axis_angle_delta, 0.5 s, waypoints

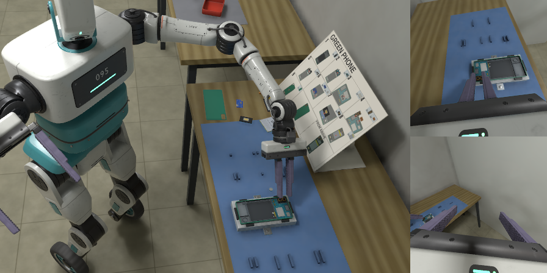R 387 -387 425, 87 -4 -48, -15 -97 -19, 128. L 703 176 63, 44 -43 -79, -70 -72 0, 19. Base. Camera 814 -581 1102, -32 57 -75, 82 57 9

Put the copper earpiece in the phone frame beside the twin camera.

right position: 0.0 0.0 -0.1
left position: -11.3 15.7 2.0; rotation: 0.00 0.00 1.00 30.7; gripper: 2.0
base: 0.0 0.0 0.0
